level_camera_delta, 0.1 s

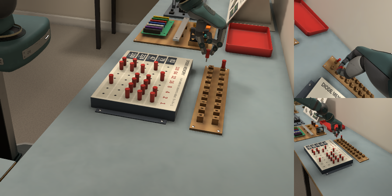R 188 372 908, 0 100 0, 98 0 -19, 0, tips 15 37 124, 17 57 125, 7 44 69. Camera 447, 2 51 86, 100 -4 0

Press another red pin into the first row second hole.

R456493480500506500501t502513495i502487495m500500498
